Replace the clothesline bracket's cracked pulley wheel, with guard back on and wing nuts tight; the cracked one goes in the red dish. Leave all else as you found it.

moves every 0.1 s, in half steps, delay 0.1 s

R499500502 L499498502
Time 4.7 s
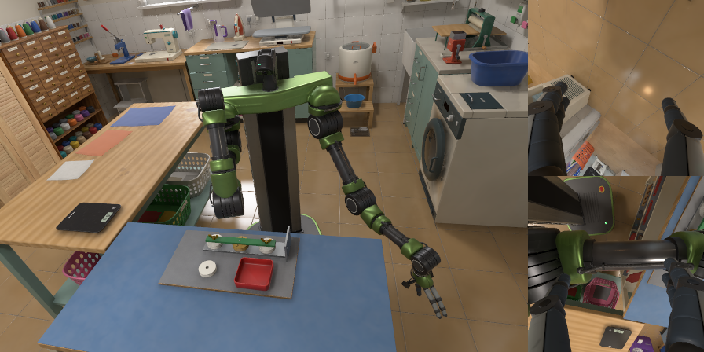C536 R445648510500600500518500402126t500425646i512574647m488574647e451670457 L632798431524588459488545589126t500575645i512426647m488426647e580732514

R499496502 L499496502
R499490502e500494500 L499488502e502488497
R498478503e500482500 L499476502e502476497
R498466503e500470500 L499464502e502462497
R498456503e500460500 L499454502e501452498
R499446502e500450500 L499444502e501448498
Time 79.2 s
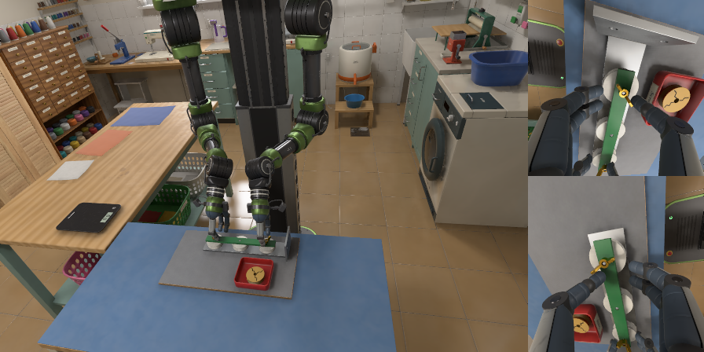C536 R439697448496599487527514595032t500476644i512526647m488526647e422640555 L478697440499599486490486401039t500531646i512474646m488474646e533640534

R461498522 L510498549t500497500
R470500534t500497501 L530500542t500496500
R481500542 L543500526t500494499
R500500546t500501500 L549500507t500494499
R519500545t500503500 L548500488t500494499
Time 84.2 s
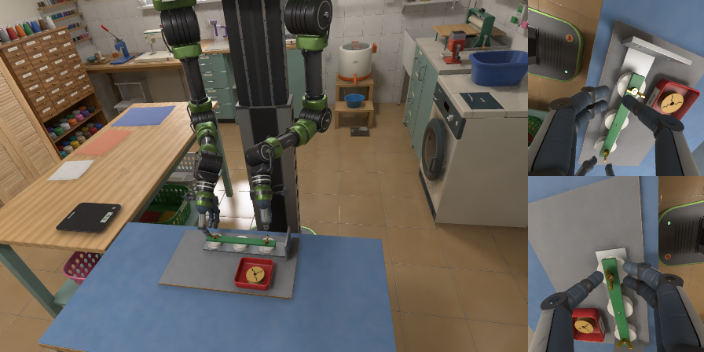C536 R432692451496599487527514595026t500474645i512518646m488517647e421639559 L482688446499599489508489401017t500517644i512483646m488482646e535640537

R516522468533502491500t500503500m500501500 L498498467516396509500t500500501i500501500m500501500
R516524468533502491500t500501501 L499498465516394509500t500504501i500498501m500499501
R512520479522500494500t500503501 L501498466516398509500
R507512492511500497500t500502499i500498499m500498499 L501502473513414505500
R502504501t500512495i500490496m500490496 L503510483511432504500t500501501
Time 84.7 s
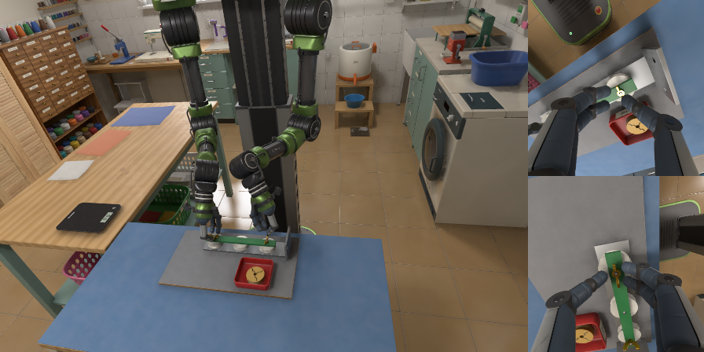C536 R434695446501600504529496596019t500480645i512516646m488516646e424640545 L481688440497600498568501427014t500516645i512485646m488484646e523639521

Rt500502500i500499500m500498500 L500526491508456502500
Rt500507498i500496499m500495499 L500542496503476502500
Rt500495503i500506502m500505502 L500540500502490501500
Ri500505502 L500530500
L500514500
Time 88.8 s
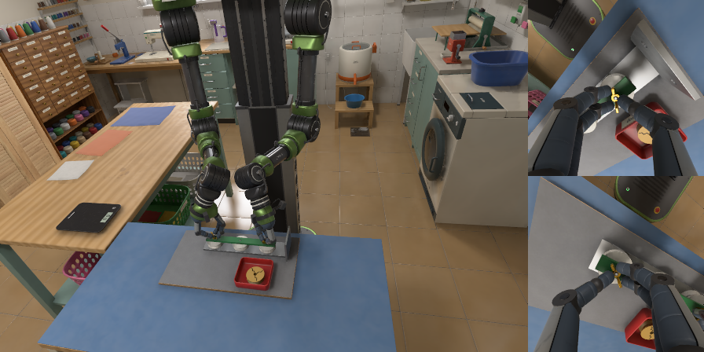C536 R434696446506600503592494539009t500487643i512511646m488516647e427638535 L481696436497600506548507412009t500513644i512484647m488489646e523639520

Ri500512500m500509500 Lt500510501
Li500497500
hold
R501498503t500499500 L499496502m500499500
R501490503 L499488502
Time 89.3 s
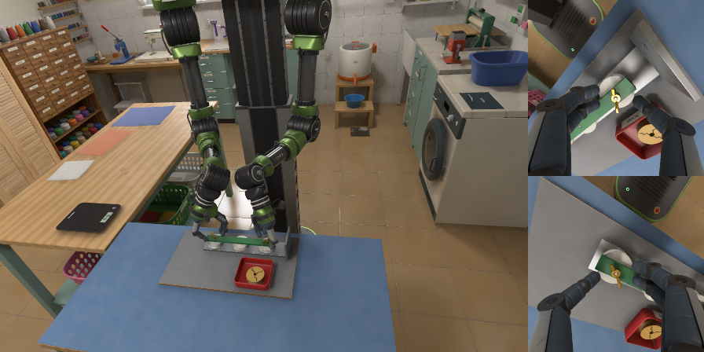C536 R434696446506600503592493539044t500469645i512530646m488530647e427638535 L481696436497600506548507412045t500532646i512469646m488470647e523639520

R501476503 L501474503
R501450503 L501452503
R500428504 L503430504
R497416519 L510416515
R494414536 L520414530
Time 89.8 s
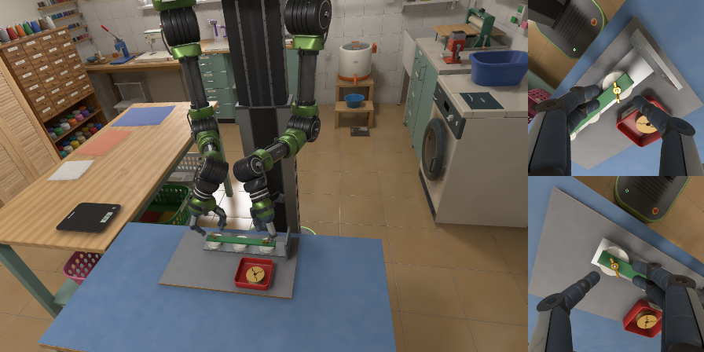C536 R434687446506600503592494539044t500469645i512530646m488530647e427638536 L481687437497600506548507412045t500532646i512469646m488470647e523639520

R490430556 L533428548
R487448568 L539448558
R490472556 L533472548
R492488535 L520488530
hold
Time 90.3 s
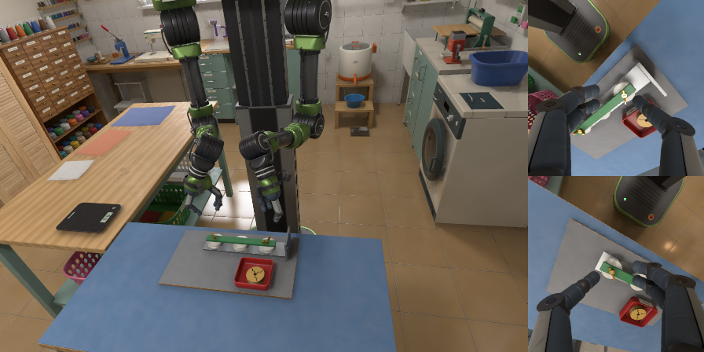C536 R432675457506600502592494539044t500469645i512530646m488530647e425639544 L487675445496600505548506412045t500532646i512469646m488470647e528640527

hold
R500500500
hold
hold
hold
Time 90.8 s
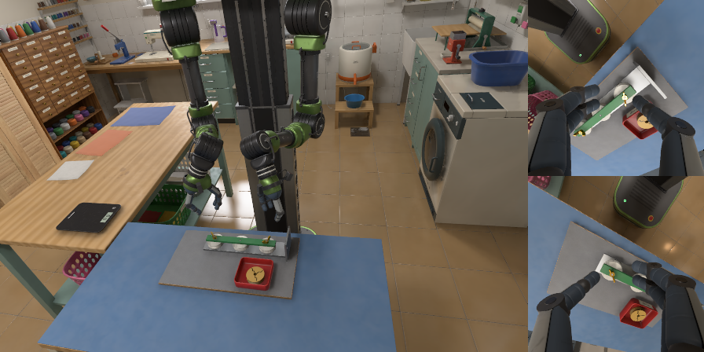C536 R432675458506600503592493539044t500469645i512530646m488530647e424640545 L488675446497600506548507412045t500532646i512469646m488470647e529640528

hold
hold
hold
hold
hold
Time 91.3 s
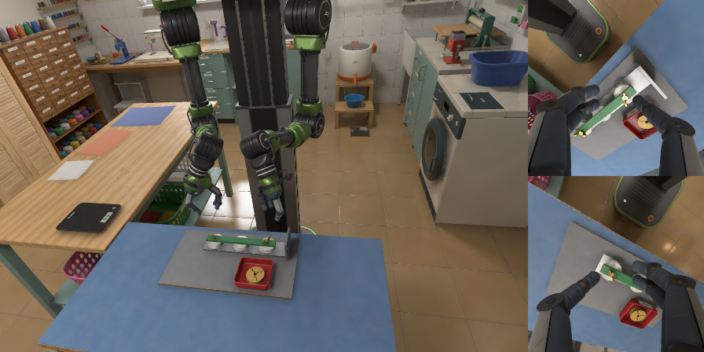C536 R432675458506600503592493539044t500469645i512530646m488530647e424640545 L488675446497600506548507412045t500532646i512469646m488470647e529640528

R501498503
hold
hold
hold
hold
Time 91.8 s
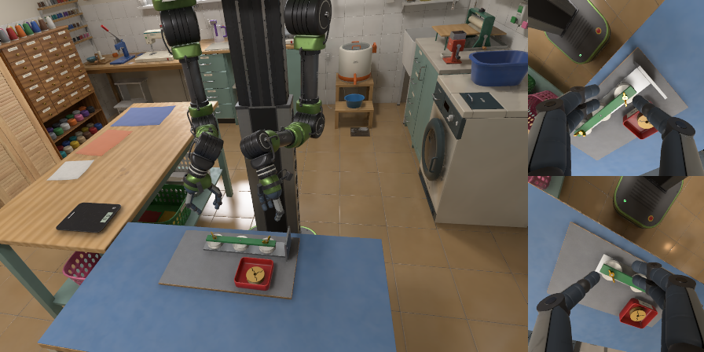C536 R432675458506600503592493539044t500469645i512530646m488530647e424640545 L488675447497600506548507412045t500532646i512469646m488470647e529640528

hold
hold
hold
hold
hold
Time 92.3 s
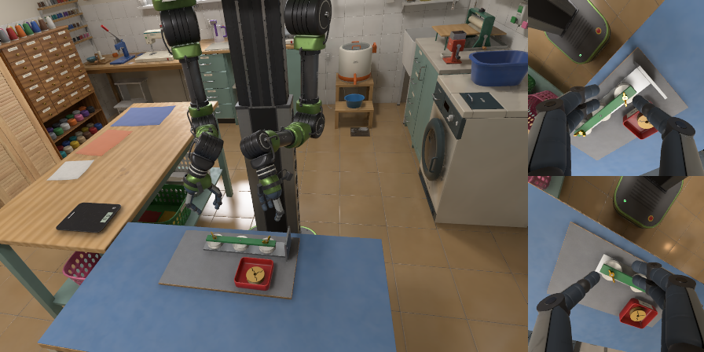C536 R432675458506600503592493539044t500469645i512530646m488530647e424640545 L488675447497600506548507412045t500532646i512469646m488470647e529640528

done
